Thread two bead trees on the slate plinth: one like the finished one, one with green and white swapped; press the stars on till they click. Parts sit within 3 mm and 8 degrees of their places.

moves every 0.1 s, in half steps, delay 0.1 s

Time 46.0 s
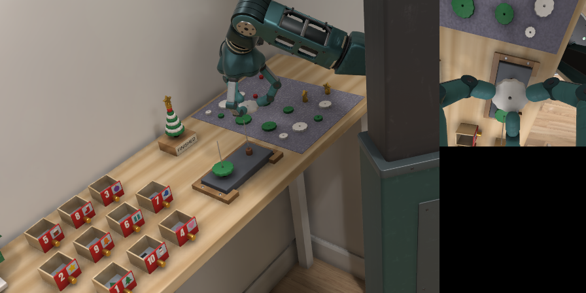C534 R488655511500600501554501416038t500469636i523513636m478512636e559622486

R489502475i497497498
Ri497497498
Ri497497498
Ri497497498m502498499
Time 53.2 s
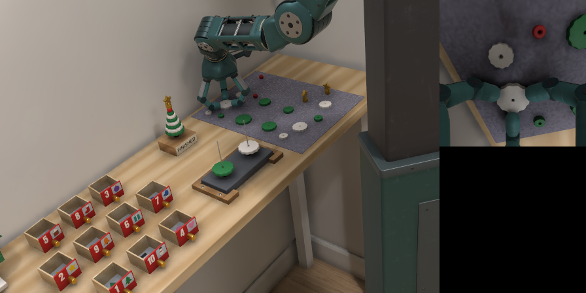C534 R472684572500600500504500400034t500475636i522512636m478513636e523609515

R500454479
R500436452
R501430425
R501432406
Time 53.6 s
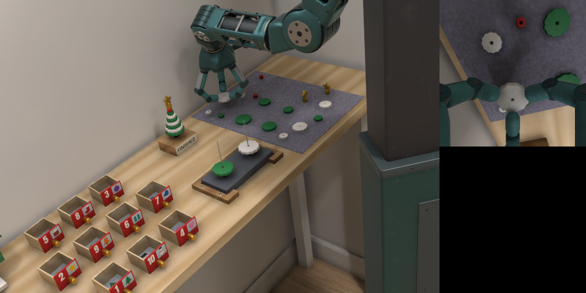C534 R472674566500600500504500400034t500474636i521512636m478513636e526612511

R501438397501492498500i497498498
R499442396499482497500
R499446396498474499500
R501454393498470499500
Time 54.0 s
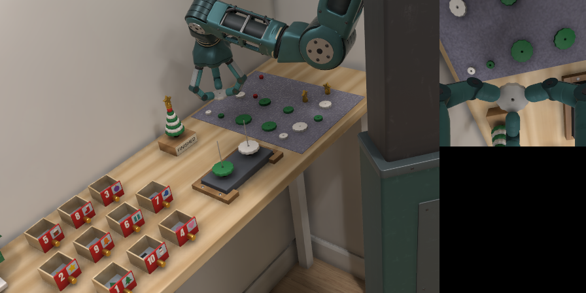C534 R472661545500600501512501401034t500474636i521512636m478513636e532617500

R502466388498468499500
R500480383498470499500
R501490381498470499500
R501496381498470499500
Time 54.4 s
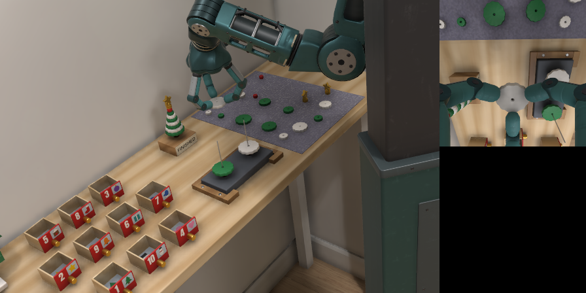C534 R472655519500600501536501407034t500474636i521512636m478513636e539620490

R499498384498470499500
R500498387498470499500
R501498402497478501500m503498498
R500502427
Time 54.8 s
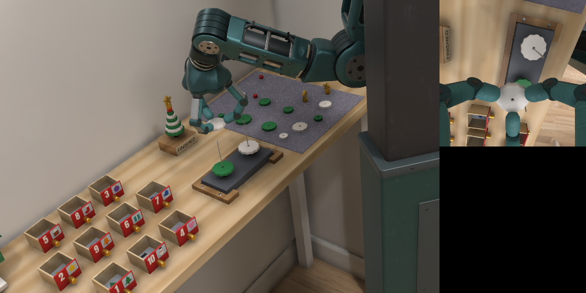C534 R472655498500600501552501415034t500474636i521512636m478513636e542621486

R499502458
R498502483
R499500497500498500500
hold
